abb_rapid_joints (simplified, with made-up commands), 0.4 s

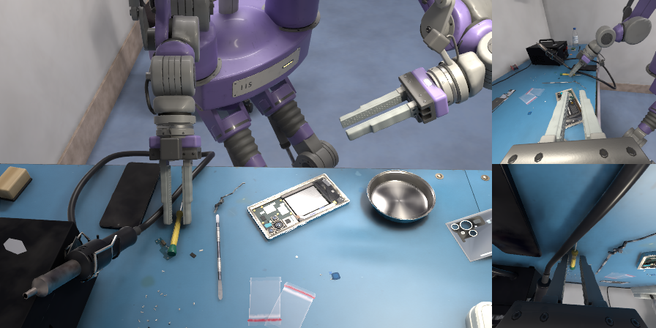R joints 37 9 152 1 40 8, 295 -468 776, 49 -45 -74, 68 73 0, 22. L joints -17 41 110 65 99 76, 432 -201 901, -47 -81 -34, -86 50 0, 21. Torso joints 225. Camera 764 -653 1365, -58 42 -70, 64 77 -7
T_ROB_R: MoveAbsJ [37.4,8.8,151.6,1.0,40.3,7.7], v10, fine, tool0;
T_ROB_R: g_MoveTo 21.6;
T_ROB_L: MoveAbsJ [-17.1,41.1,109.5,64.9,98.5,76.4], v10, fine, tool0;
T_ROB_L: g_MoveTo 21.0;
Set_torso [224.9];

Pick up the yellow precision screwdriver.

T_ROB_R: MoveAbsJ [37.4,8.9,151.8,1.1,40.3,7.5], v10, fine, tool0;
T_ROB_R: g_MoveTo 1.2;
